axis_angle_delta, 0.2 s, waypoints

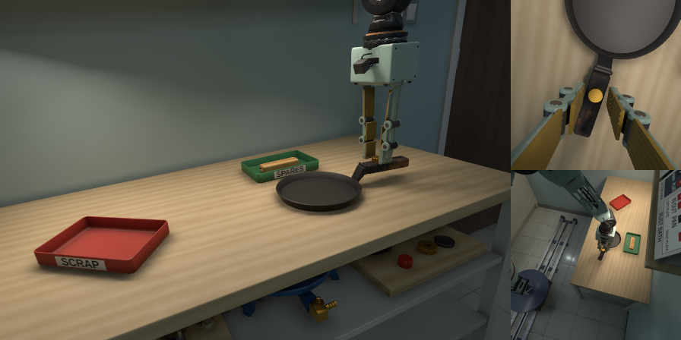R 772 389 885, 0 0 -100, 100 3 0, 38. Camera 241 927 1115, 87 -35 -34, -40 -91 -8

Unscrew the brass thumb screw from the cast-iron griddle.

position: 0.0 0.0 0.0; rotation: 0.46 -0.69 0.56 0.2
